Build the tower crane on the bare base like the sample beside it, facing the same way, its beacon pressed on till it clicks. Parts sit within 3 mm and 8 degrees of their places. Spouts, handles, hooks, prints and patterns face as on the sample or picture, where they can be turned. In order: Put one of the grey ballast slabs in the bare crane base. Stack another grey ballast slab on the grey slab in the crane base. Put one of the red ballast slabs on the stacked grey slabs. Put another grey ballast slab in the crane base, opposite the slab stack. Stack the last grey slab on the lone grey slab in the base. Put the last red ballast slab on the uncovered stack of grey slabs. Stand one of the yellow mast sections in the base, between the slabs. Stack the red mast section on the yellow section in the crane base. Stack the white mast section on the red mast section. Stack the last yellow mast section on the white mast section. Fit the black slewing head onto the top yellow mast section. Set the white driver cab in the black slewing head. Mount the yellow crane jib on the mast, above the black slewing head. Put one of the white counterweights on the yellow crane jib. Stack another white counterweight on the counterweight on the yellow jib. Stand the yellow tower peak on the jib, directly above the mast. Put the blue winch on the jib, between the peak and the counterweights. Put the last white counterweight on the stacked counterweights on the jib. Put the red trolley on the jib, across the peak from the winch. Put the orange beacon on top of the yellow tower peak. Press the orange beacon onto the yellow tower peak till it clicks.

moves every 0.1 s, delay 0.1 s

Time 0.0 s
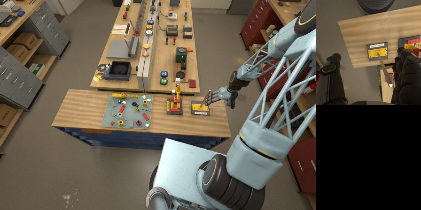C561 R613719373500600500404500526152t500408676i530590678m500590678r470590678e600543330

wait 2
R500499500
Re499501497
hold
Re499502495
Re498502494
Re498503493
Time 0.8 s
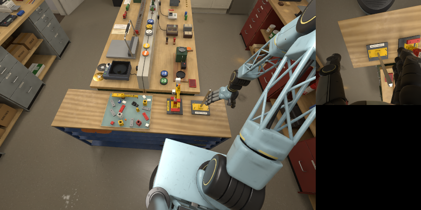C561 R613716373500600500404500526152t500408676i530590678m500590678r470590678e599541328

Re498503492
Re497504491
Re497505490
Re497505489
R500499500e496506488
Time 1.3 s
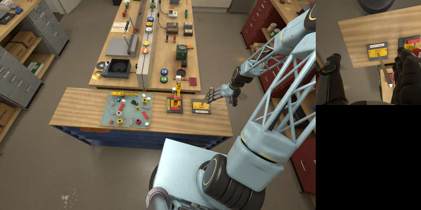C561 R613709373500600501404500526152t500408676i530590678m500590678r470590678e598536323

Re496506488
Re495507487
Re495508487
Re495508486
Re495509486
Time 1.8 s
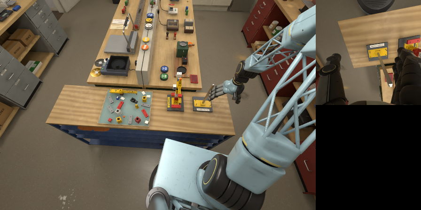C561 R613698373500600501404500526152t500408676i530590678m500590678r470590678e595530316

Re494510486
Re494510486
Re495510486
Re495510487
Re494510487
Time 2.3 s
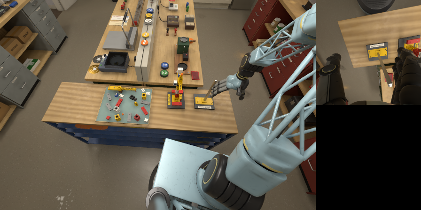C561 R614687373500600501404500526152t500408676i530590678m500590678r470590678e592524308

Re494511487
Re494512487
Re494512487
Re494512487
Re494512488
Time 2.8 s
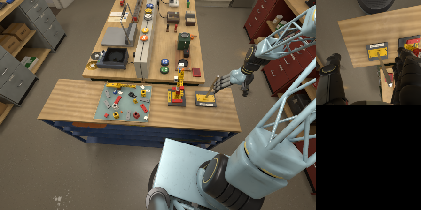C561 R613675373500600501404500526152t500408676i530590678m500590678r470590678e588519301

R500500499e493512488
Re493513488
Re494514488
Re494514489
Re494514490
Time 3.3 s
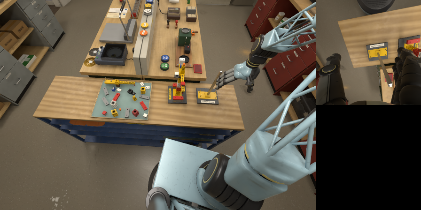C561 R613664373500600501404500526152t500408676i530590678m500590678r470590678e585514294

Re494514490
R500501500e495513491
Re496511493
Re496509495
Re497507496
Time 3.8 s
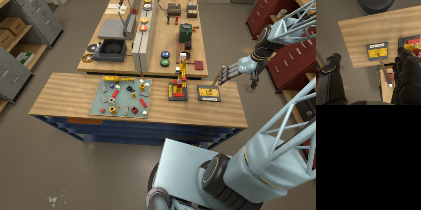C561 R613655373500600501404500526152t500408676i530590678m500590678r470590678e582511289

Re498506496
hold
Re499504498
hold
hold
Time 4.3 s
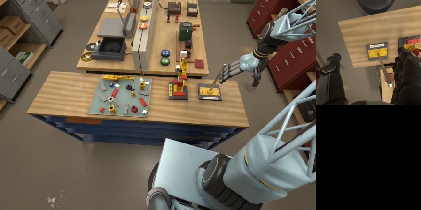C561 R613652373500600501404500526152t500408676i530590678m500590678r470590678e581510288

hold
hold
R500497500t500502500i500498500m500498500r500498500
R498492500t500506500i500494500m500494500r500494500
R489491499t500509500i500491500m500491500r500491500
R477493498t500510500i500490500m500490500r500490500
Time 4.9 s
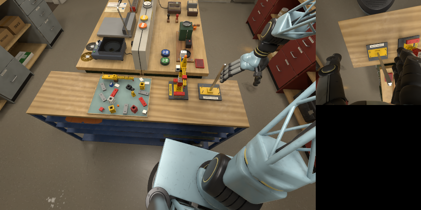C561 R613650373500600500404500526152t500410676i530588678m500588678r470588678e580510287

R462492496t500510499i500490499m500490499r500490499
R449491494500499500500t500508499i500490499m500490499r500490499
R442491494t500507500i500490500m500490500r500490500
R440492493500499500500t500506500i500489500m500489500r500489500
R439493493500498500500t500507500i500489500m500489500r500489500
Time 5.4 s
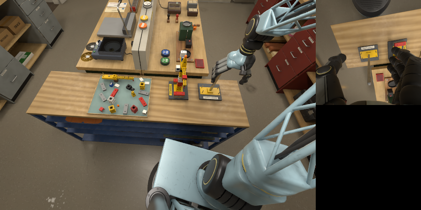C561 R588645370500600501403500526123t500424676i530570678m500570678r470570678e568505278

R439494492499497501500t500508500i500488500m500488500r500488500
R439497491499497501500t500508499i500489500m500489500r500489500
R440499490500498501500t500508499i500488500m500488500r500488500
R440505487500498501500t500509500i500488500m500488500r500488500
R441511487500497501500t500510500i500488500m500488500r500488500
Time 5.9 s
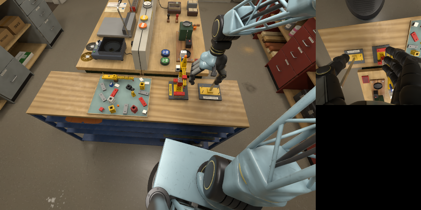C561 R554643365501600501402500521095t500435676i530553678m500553678r470553678e560503273

R444520489499497501500t500511500i500488500m500488500r500488500
R446526492499498501500t500511500i500488500m500488500r500488500
R445528497500498501500t500510500i500488500m500488500r500488500
R444527500500497501500t500510500i500488500m500488500r500488500
R443525503500497501500t500511500i500495500m500495500r500495500
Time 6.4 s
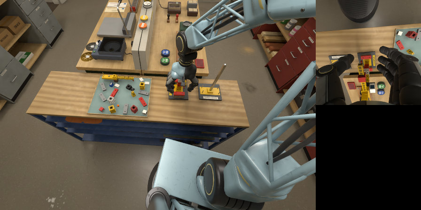C561 R523655361501600500401501517064t500449676i530535678m500535678r470535678e555507286

R443523505501497501500t500512500i500495500m500495500r500495500
R443522506t500512500i500498500m500498500r500498500
R442521507500498501500t500512500
R443522508500497501500t500504499i500497499m500497499r500497499
R444524508501497501500t500515496i500491498m500491498r500491498
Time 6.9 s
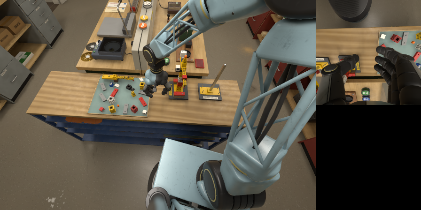C561 R491668364501600499401501512042t500464676i530529678m500529678r470529678e542516306

R444525507501498501500t500502500i500500501m500500501r500500501
R445526508500498500500t500504499i500499500m500499500r500499500
R446529508500498500500t500498502i500505501m500505501r500505501
R448532508501498501500t500499501
R452537507
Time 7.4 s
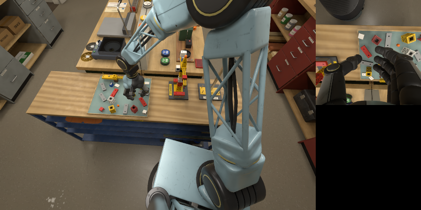C561 R461683368501600499400501508035t500469675i530527678m500527678r470527678e522532322

R457541507501499501500i500501500m500501500r500501500
R468543506
R479541504
R490531502
R497520501
